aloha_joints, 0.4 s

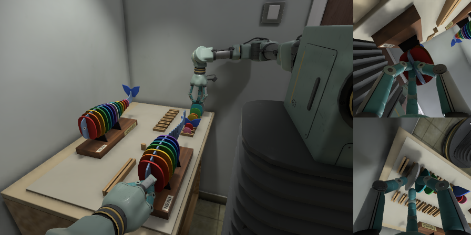R joints 75 78 -82 89 118 -100 -49, 420 -548 101, 0 0 -100, 0 100 0, 24, tips 0 -20 146, 17 10 146, -17 10 146. L joints 48 59 -70 106 -58 52 -7, 414 123 115, -1 -93 -36, 100 -1 -1, 0, tips 0 11 145, 5 -3 145, -5 -2 145. Torso joints 333. Base. Camera 252 441 472, 25 -86 -43, -96 -29 1
[0.842, 1.037, -1.221, 1.853, -1.013, 0.914, -0.118, 0.00, 0.000, 0.011, 0.145, 0.005, -0.003, 0.145, -0.005, -0.002, 0.145, 1.311, 1.366, -1.436, 1.548, 2.058, -1.744, -0.850, 0.17, 0.000, -0.020, 0.146, 0.017, 0.010, 0.146, -0.017, 0.010, 0.146, 0.333, 0.000, 0.000, 0.000]

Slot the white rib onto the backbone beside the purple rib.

[0.842, 1.036, -1.221, 1.853, -1.013, 0.914, -0.118, 0.18, 0.000, -0.011, 0.131, -0.022, 0.013, 0.120, 0.022, 0.013, 0.120, 1.308, 1.366, -1.437, 1.554, 2.052, -1.738, -0.846, 0.17, 0.000, -0.020, 0.146, 0.016, 0.010, 0.146, -0.017, 0.010, 0.146, 0.333, 0.000, 0.000, 0.000]
